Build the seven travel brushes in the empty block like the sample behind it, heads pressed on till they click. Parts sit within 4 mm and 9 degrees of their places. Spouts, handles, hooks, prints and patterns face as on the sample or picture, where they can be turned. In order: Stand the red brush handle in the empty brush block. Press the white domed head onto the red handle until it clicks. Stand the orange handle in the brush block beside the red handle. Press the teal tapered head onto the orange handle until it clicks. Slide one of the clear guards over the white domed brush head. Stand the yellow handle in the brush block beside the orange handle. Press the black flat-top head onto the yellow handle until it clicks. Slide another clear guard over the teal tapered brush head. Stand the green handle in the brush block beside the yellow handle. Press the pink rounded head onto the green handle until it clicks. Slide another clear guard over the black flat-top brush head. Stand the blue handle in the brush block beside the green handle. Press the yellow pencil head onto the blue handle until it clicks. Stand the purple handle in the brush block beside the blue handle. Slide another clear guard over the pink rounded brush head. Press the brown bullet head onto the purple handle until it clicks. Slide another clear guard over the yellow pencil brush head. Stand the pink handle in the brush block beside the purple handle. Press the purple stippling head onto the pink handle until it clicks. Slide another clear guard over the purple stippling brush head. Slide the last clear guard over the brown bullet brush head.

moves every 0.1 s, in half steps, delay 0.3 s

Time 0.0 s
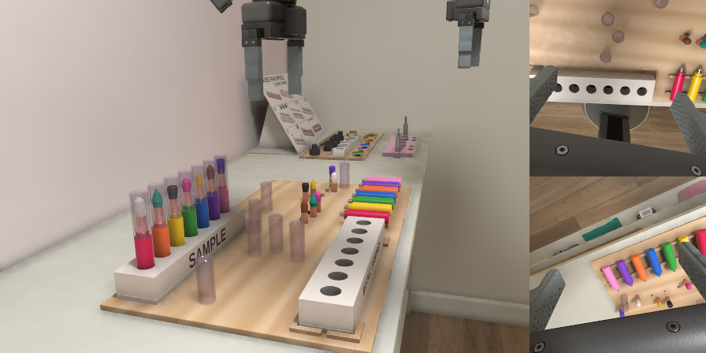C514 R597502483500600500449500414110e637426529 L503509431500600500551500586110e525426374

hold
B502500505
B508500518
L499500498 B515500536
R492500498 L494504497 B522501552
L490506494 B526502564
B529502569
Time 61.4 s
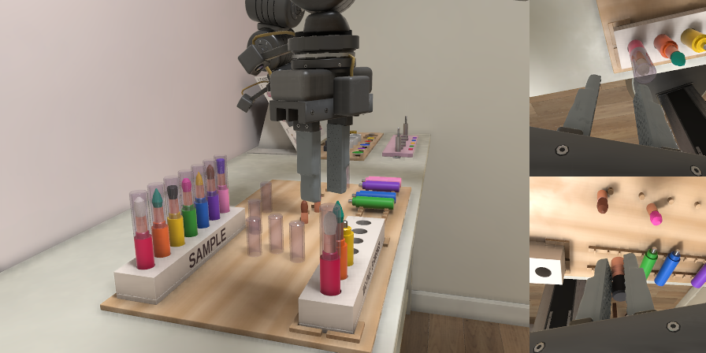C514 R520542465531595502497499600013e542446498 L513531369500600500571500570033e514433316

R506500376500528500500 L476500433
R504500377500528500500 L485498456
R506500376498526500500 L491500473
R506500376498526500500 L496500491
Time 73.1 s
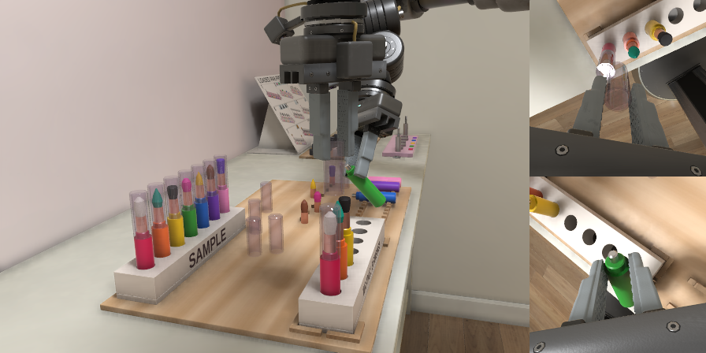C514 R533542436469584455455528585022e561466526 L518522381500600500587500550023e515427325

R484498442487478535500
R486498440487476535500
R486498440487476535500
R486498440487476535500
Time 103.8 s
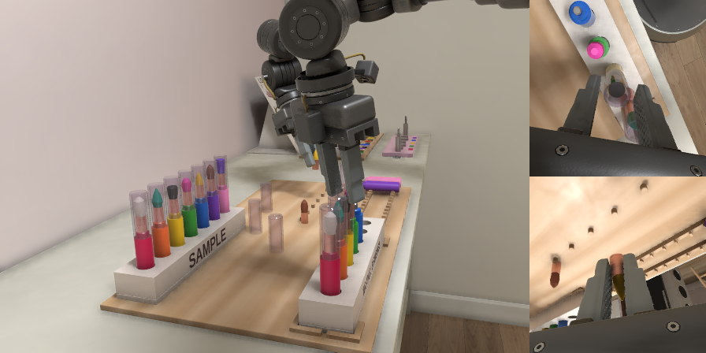C514 R525549498530589464577500564013e560459526 L524538397518598510550500413033e512438336

R508496376e472514471 L472496422e507488431
R507498374e465518466 L478500439
R510502376e461518459 L486502462
R508500378e459516449
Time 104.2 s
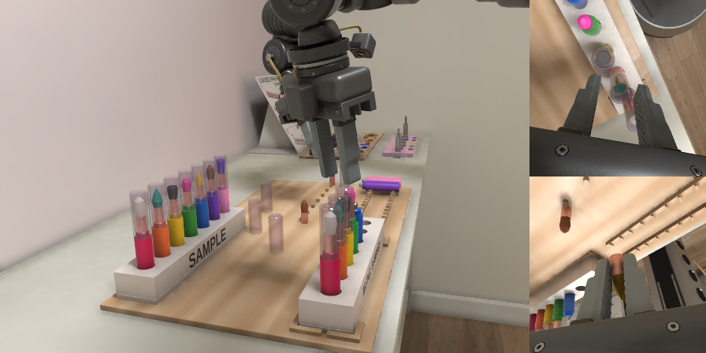C514 R526542476530589464577500564013e558456524 L520531388518598510550500413033e514432326

R509500380e456514444
R508500378
R510500378
R507500382
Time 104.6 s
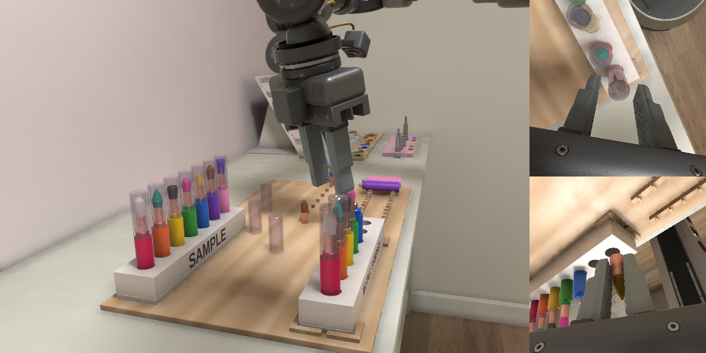C514 R528542451530588464577500564013e551459515 L517531379518598511550500413033e514431318

R507498393
R505500424
R505498452
R502500479
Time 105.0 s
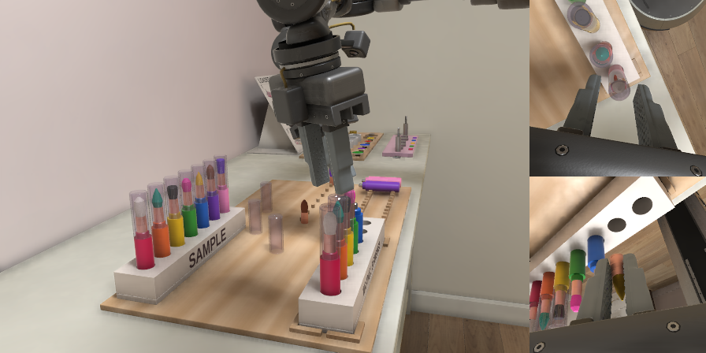C514 R529542428530588464577500564013e542462502 L517531380518598510550500413033e514431319

R501500494
hold
hold
R500502500
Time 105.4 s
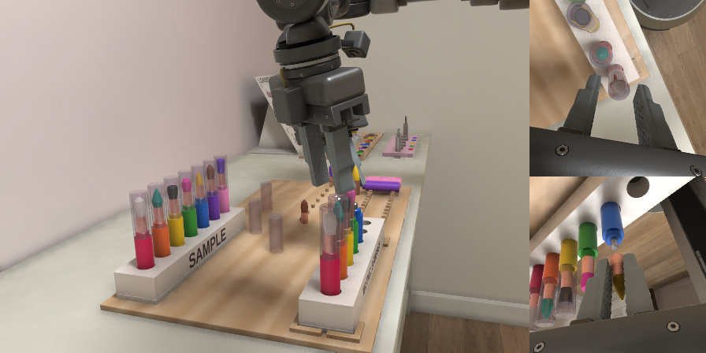C514 R530542416530588464577500564013e539464494 L517531379518598510550500413033e514431319

R500506500500500498500
R500512500
R500518500
R500522500
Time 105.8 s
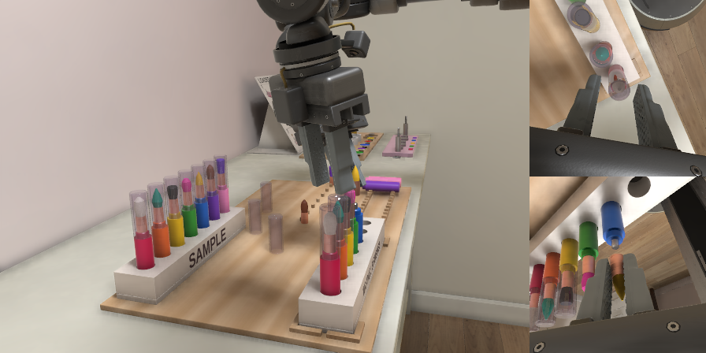C514 R530542416530588464577500564013e539464494 L517531380518598510550500413033e514431319

R500524500
R500526500
R502532502
R502534502
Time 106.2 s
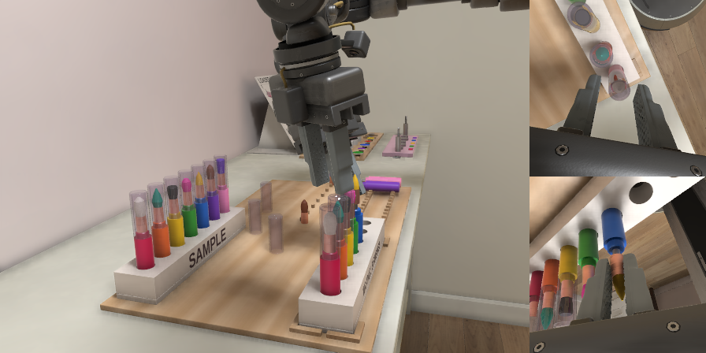C514 R530545416531588464577500564013e538466493 L517531380518598510550500413033e514431319

R500532502
R500530502
R500528502
R500520502e502502498
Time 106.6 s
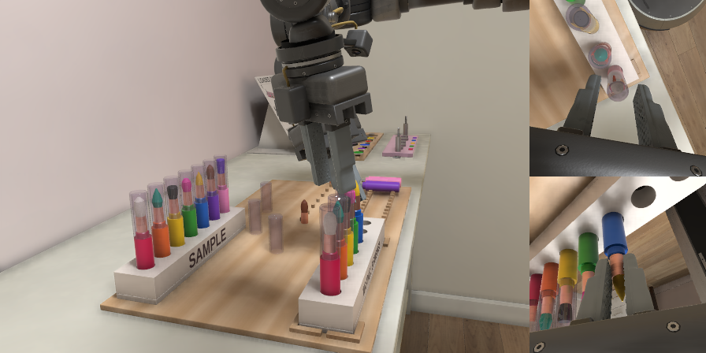C514 R530547416531587462577500564013e539468493 L517531380518598510550500413033e514431319

R500510502e500496498
R500498502e502490500
R500490502
hold
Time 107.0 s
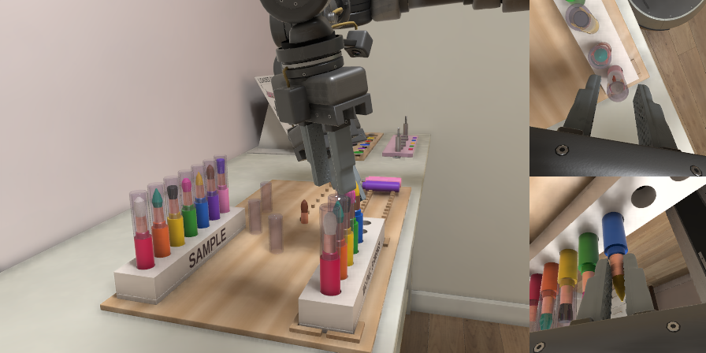C514 R530547416531587462577500564013e538468493 L517531380518598510550500413033e514432319

R502492500
hold
R500498500
hold
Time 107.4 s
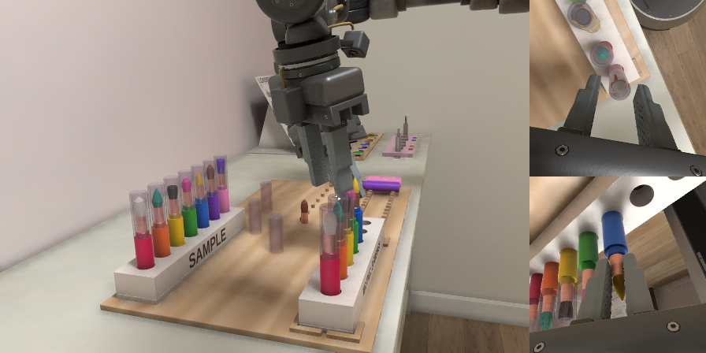C514 R530546416531588464577499564013e538466493 L517531380518598510550500413033e515432318

hold
hold
R500506500
R500510500500500500515
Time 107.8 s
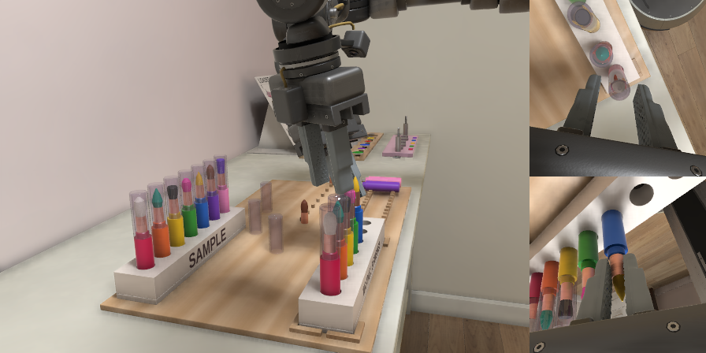C514 R530546416531588464577499564013e538466493 L517531380518598510550500413033e515432318

R500510500
hold
hold
hold
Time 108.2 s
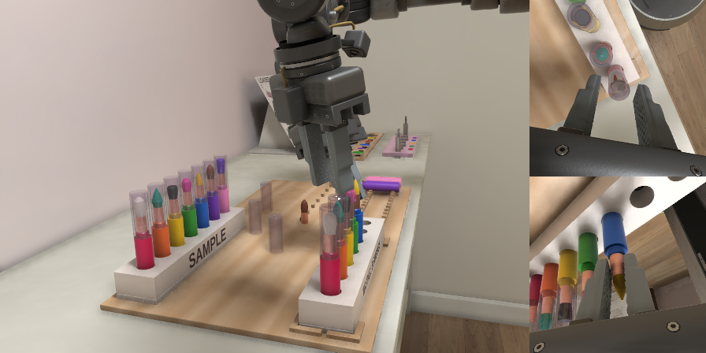C514 R530547416531588464577499564021e538467493 L517531380518598510550500413033e515432318

R500490500
R500476500 L500498500
R500452502 L499490504500496500500
R504436507 L495482515500490500500
R509442523500494502500 L487482539500478500500
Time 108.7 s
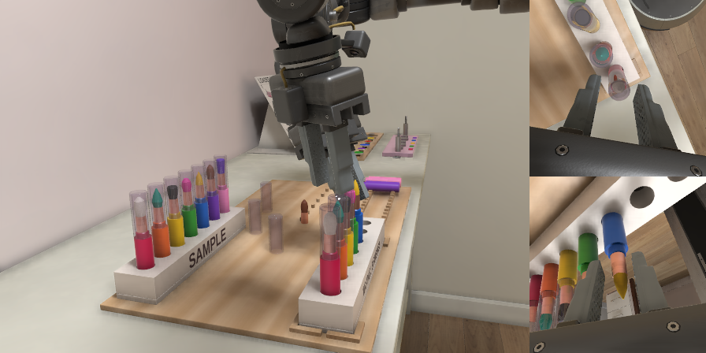C514 R530546416531588464577500564028e538467493 L517531380518598510550500413033e515432318

R513462546500490502505 L481488567500466500503
R519484576500486502500 L473508591500460500500
R526496599500484500500 L466526607500458500500
R531500612500484500500e543480573 L464536613500458500500e488542594
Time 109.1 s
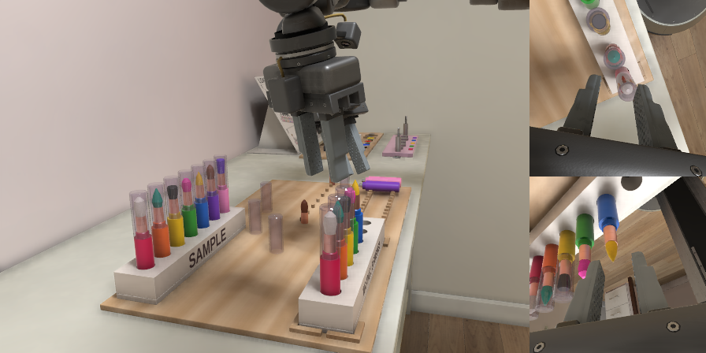C514 R531536419531588465575500566028e539460496 L515528384517598512558500418033e515431320

R531500614500484500500 L464538613500456500500e495540597
R533500612502484502500 L465538611500456502500
R532500610502482502500 L466538607500458502500
R533500612502482502500 L469536598500458502500
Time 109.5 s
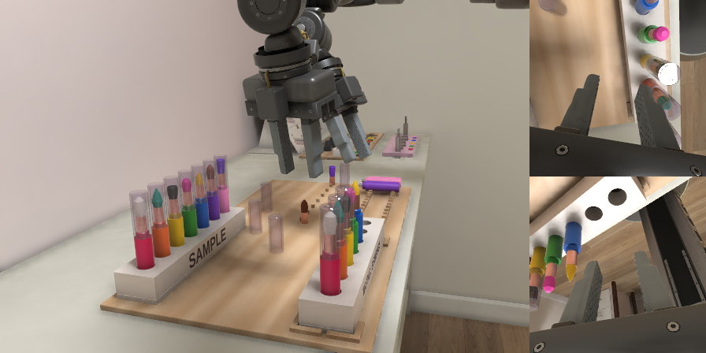C514 R536535438534588468568501573033e546457507 L509532404514598516578499438036e512437335

R531500612502484500500e551470551 L472538583500460502500
R531500614502484502500e555462548 L481538557502470502500
R531498612502484502500e554468544 L490538531502482502500
R532502610502484502500e553482542 L496538509
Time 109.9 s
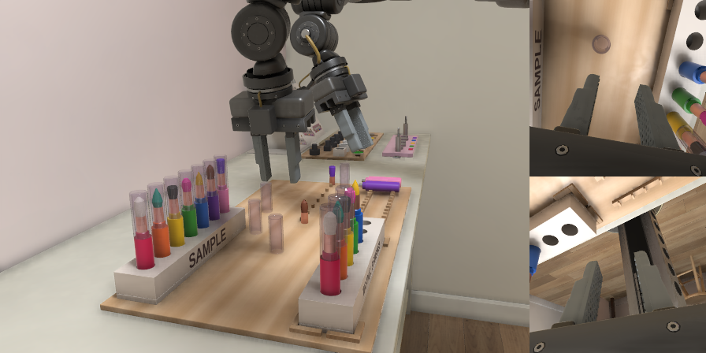C514 R542535459536589472560501580033e556453520 L503540424509598519593499462036e513446354

R530506608502484502500e551490539 L496536503500496502500
R530526610502484502500e543502532 L498534500
R530546610502484502500 L500528500
R529566602502484500500 L502520500
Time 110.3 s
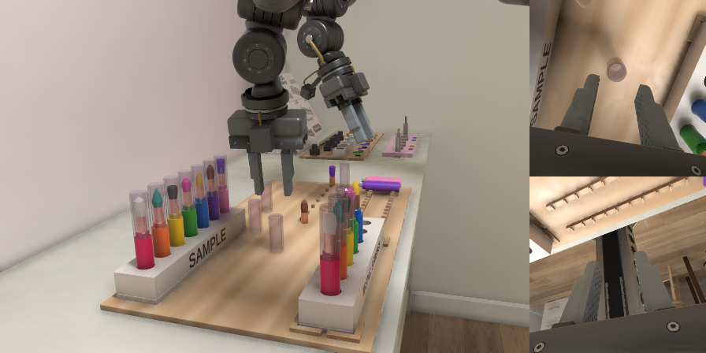C514 R548535481538590477551501586033e567448530 L501547430506598520596500473036e514453361

R525578593502484502500 L500510498
R521584573502486502500 L500504498
R515582556502488502500
R509562533
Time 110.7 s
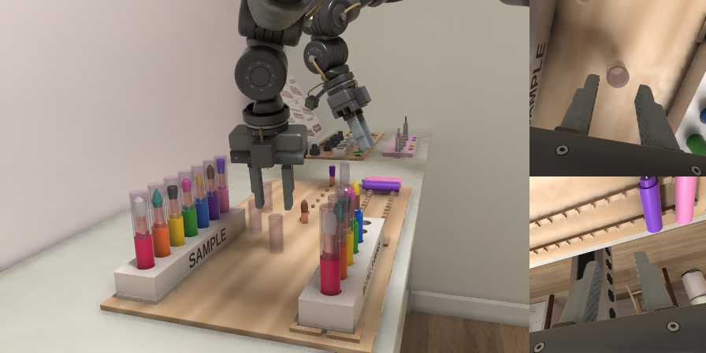C514 R554544502539590482542501591033e575450536 L501552430505598520597500474036e514457362

R505540515500496502500
R500516502500498502500
hold
hold
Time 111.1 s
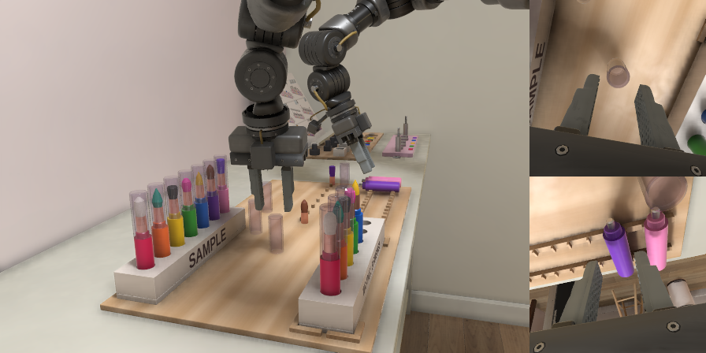C514 R556559512540590485535500594033e576458538 L501553430505598520597500474036e514458362

hold
hold
R500506500 L500506502
R500514500 L501514504
R502530498 L502532508
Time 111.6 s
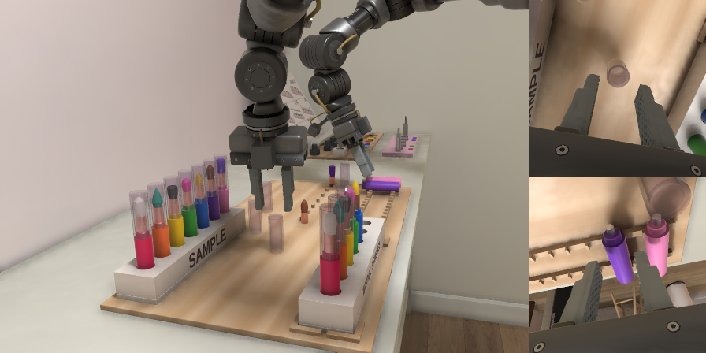C514 R557560512539591485535500594033e576460538 L501552430505598520596500474036e514458362

R500540498 L502542510
R500538500 L502540510
R498526500 L501526506
R502512500 L500512502
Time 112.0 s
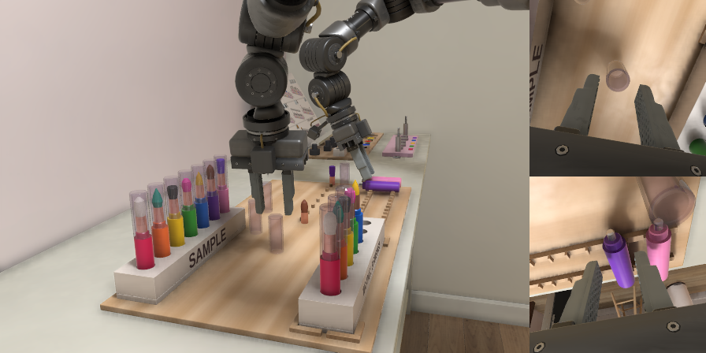C514 R556562512539591485535500594033e575461537 L501555431505598520596500474036e514460363

hold
hold
R500500500500500500482 L500500500500500500485
hold
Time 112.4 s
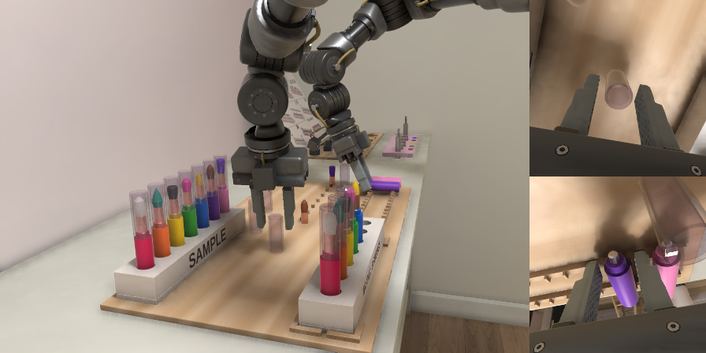C514 R556568512540591485535500594033e573465537 L501561432505598520596500474036e515464365

hold
hold
R500496500
R500488500 L502494500
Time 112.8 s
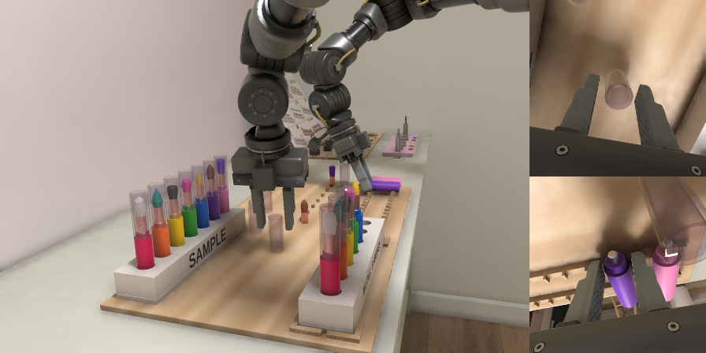C514 R557568512540591485535500594023e573465537 L501561432505598520596500474033e515464366

R500474498500500500490 L502484498500500500496
R498458492497496505500 L503458493500498500500
R497446484494490511500 L509432486500496500500e493446475
R492452469490484520500 L523408471500492500500e489430453
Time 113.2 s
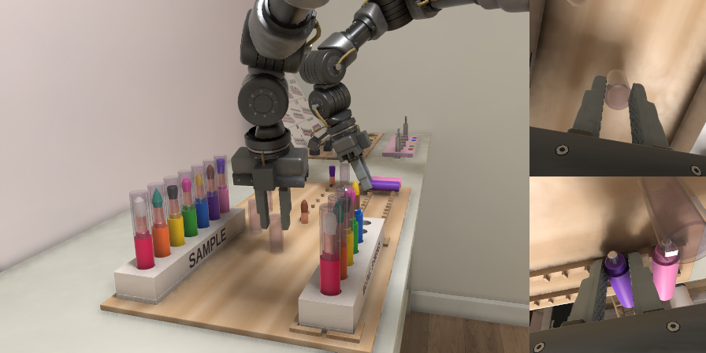C514 R556568512539591485535500594022e574465537 L501561432505598520596500474023e515464366

R489464453487480527500 L536398454500488500500e487422433
R484476442486476531500 L545400440500486498500e488426421
R484478438486476531500 L550406433500486498500e494426420
R483478436486476531500 L555412426500486498500e500432418
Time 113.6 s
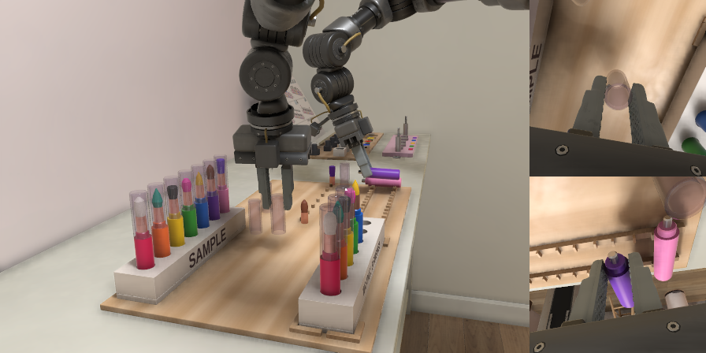C514 R556559509534593484529506596022e578459540 L503550430504598520597501476023e514455361

R483476436486476531500 L556418424500484498500e504436418
R483478436486476531500 L558440423500484498500
R481476436484476532500 L556462425500484498500
R483478434484476532500 L545484440500486498500
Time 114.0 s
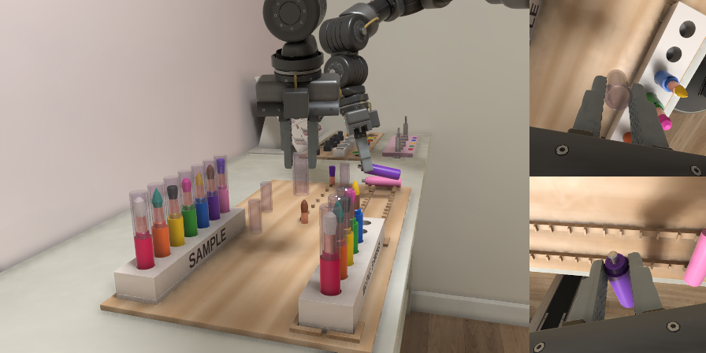C514 R552555497517596480511519598022e584457543 L512531418502598521599501486023e512441345

R483478436484476532500 L529494460498488498500
R483478436484476532500 L515500481
R482478438484476530500
R481478436486476531500 L502502500500500500500
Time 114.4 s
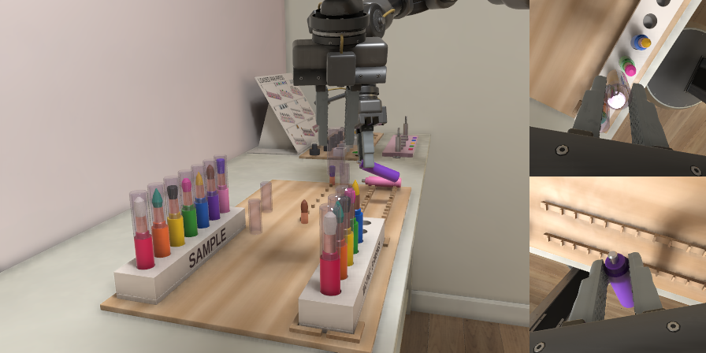C514 R549550485501596472490528595022e588458544 L522522404500598522600500496023e513434331

R483478436486476531500e502506502
R483478434486476531500
R483480436484474532500
R483486436484474532500
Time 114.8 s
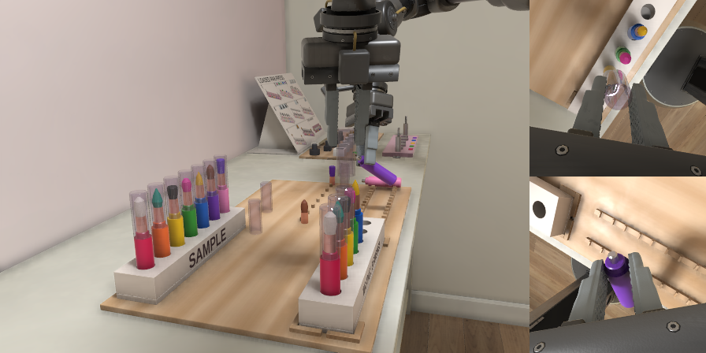C514 R546546473486591461468533589022e590460545 L524522401500598521600500499023e513434330

R485492438484476532500
R485498436486476531500
R483498434486476531500
R483500436486476531500
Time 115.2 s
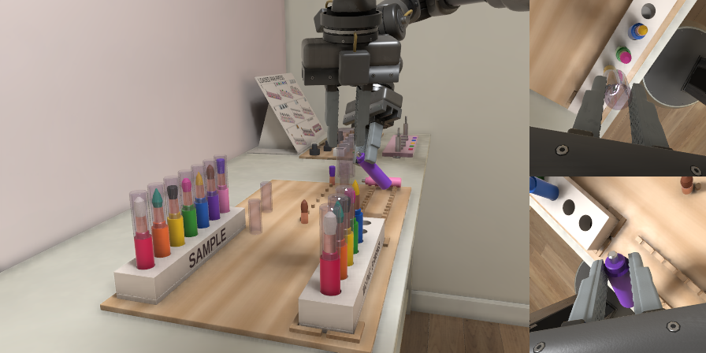C514 R542542460475583450447532578022e590463545 L524522401500598521600500499023e513434330

R483498436484476532500
R485500436484476532500e481542485
R485498436484476532500
R484498438486476531500
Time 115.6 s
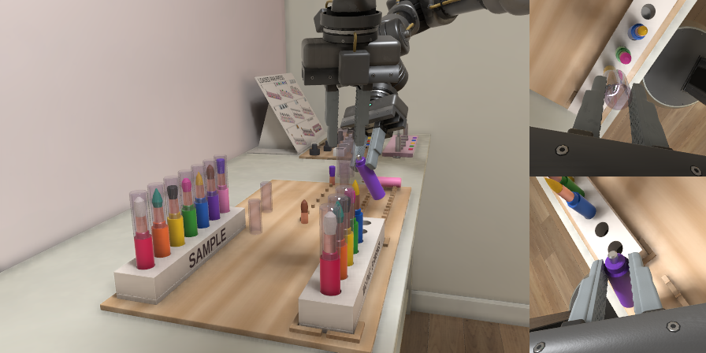C514 R539542448468572438429526566022e587470544 L524522401500598521600500499023e513434330

R484498438485476529500
R486500442485476529500
R488500449485478529500
R493500467488482523500
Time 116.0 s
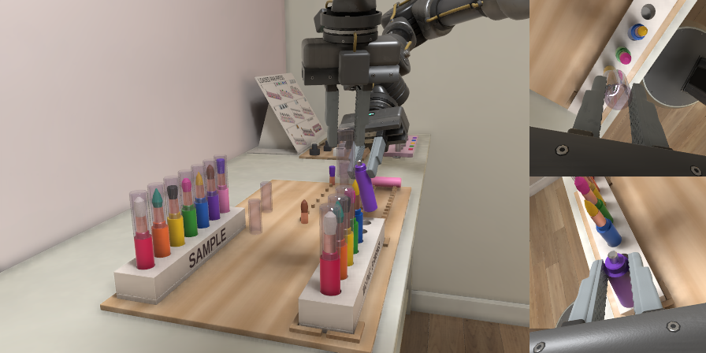C514 R536542436466558426415515551022e583479541 L524522401500598521600500499023e513434330

R496498482493488516500
hold
R500498498
hold
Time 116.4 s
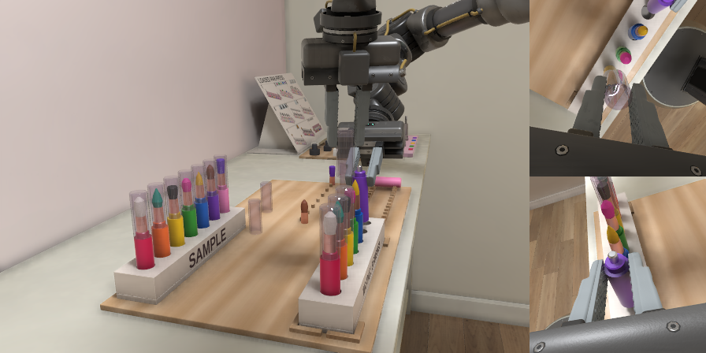C514 R533542426468545416407502537022e580487537 L524522401500598521600500499023e513434330

hold
R500502500498500500500 L503500504
R502506500 L506502509
R502518500 L509506523
R502526500 L510510531
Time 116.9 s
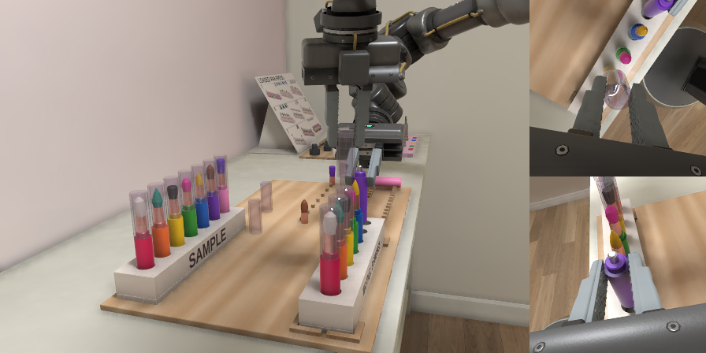C514 R533541425469543415406500535022e579487537 L524522401500598521600500499023e513434330

R500536500 L509510527
R498540500 L507506517
R500540500e494516491 L504502507
R502532498e494514491
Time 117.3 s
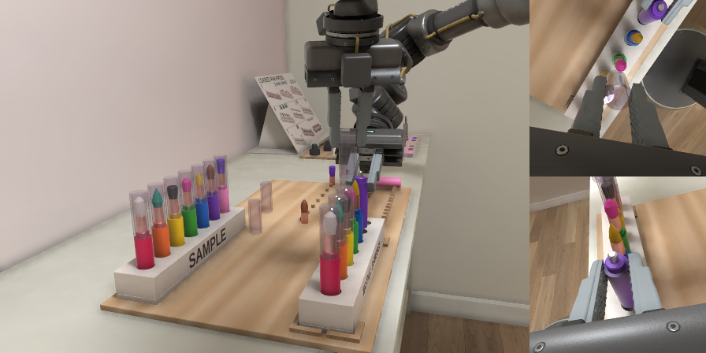C514 R534544425469542415406500534022e580490537 L526523405500598521600500499023e513435334

R502520498
R500512500500500500520
hold
hold
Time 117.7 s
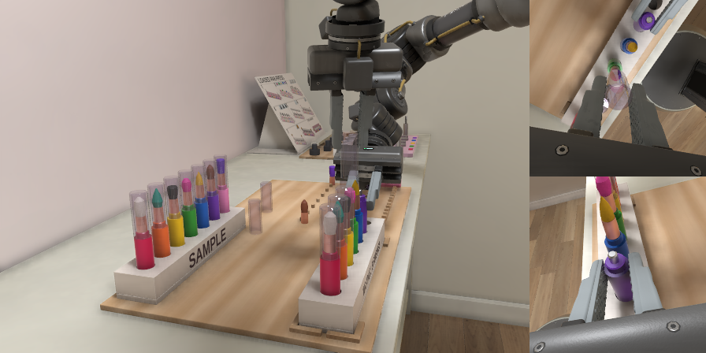C514 R533551425469542415406500534022e579493535 L526524407500598521600500499023e513436337

hold
hold
hold
R500498500500500498500
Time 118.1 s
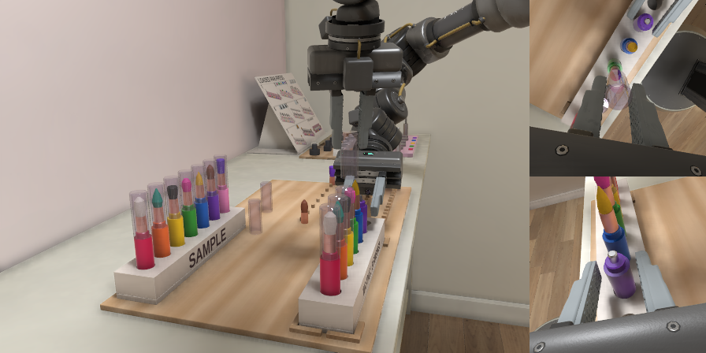C514 R533553425469542415406500534041e579494535 L526524407500598521600500499023e513436336

R500490502501502494500
R499476504500504490500
R496460509500508480500
R495452513498510470486
R491462518498512462500
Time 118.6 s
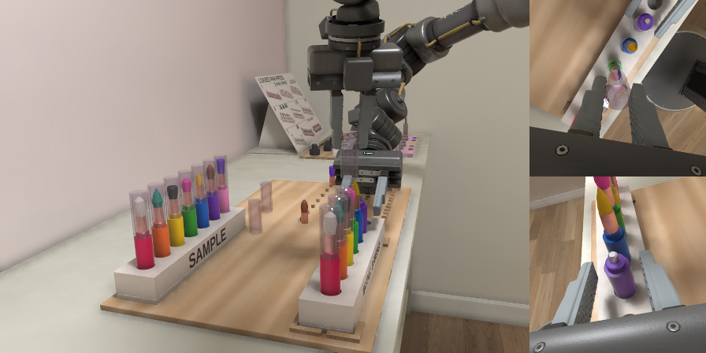C514 R533552425469542415406501535042e579494535 L526524407500598521600500499023e513436336

R490482522498514460500
R489496525498516460500
R489500525498516462500
R489500525500516461500
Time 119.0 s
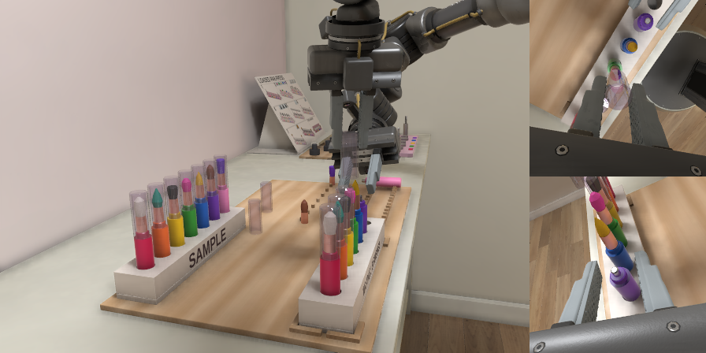C514 R532545427472547416410518540028e579486537 L526524407500598521600500499023e513436336

R489500525500516461500
R491500524502518461500e489474498
R489500525502518461500e489474498
R489500527502520461500e489472498
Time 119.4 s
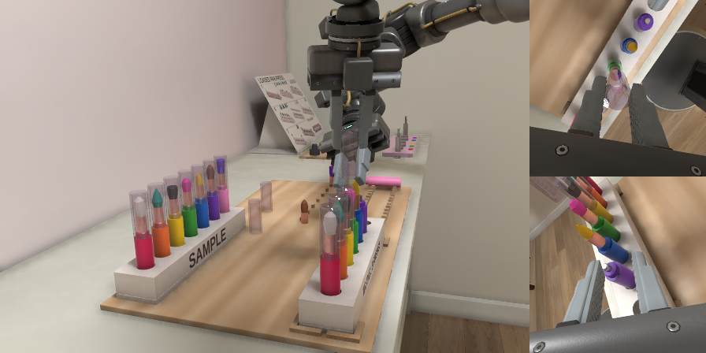C514 R530544432476553419423541549028e578482538 L526524407500598521600500499023e513436336

R489500527502520461500e491480498
R489500525503520463500e491482498
R488500523503520465500
R491500524505522464500
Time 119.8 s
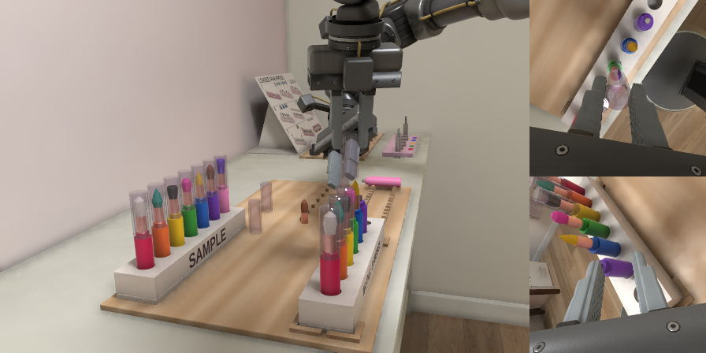C514 R528544437481559422443558558028e576477537 L526524407500598521600500499023e513436336

R491500524505522464500
R491500524505522464500
R489502525505522464500
R489500525507524464500
